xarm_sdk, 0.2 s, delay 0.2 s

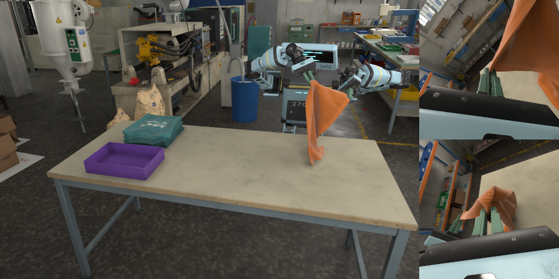R 633 -19 400, 62 47 -63, 27 -88 -38, 10. L 627 161 331, 94 -10 -33, -33 -54 -77, 3. Base. Camera 2165 -114 788, -87 -25 -43, -26 96 -3
right.set_servo_cartesian([633.0, -18.7, 399.9, -148.7, -42.4, -5.1])
right.set_gripper_position(76)
left.set_servo_cartesian([627.3, 161.3, 330.9, -113.4, -33.0, -82.8])
left.set_gripper_position(20)
base.move(0.0, 0.0, 0.0)

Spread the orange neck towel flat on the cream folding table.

right.set_servo_cartesian([654.6, -50.3, 417.9, -151.2, -47.3, -4.3])
right.set_gripper_position(50)
left.set_servo_cartesian([650.3, 142.2, 371.8, -113.9, -22.4, -88.7])
left.set_gripper_position(3)
base.move(0.0, 0.1, 0.0)
